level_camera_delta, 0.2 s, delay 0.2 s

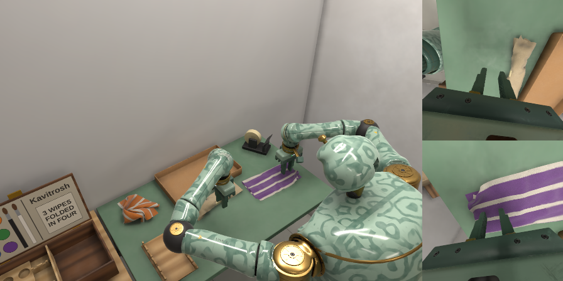R 295 1057 1066, -1 100 0, -87 -1 -49, 27. L 4 976 825, 1 100 1, -55 0 83, 27. Base. Camera 1087, -2 64 77, 100 4 0

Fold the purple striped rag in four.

R485513493500499500500 L500500500
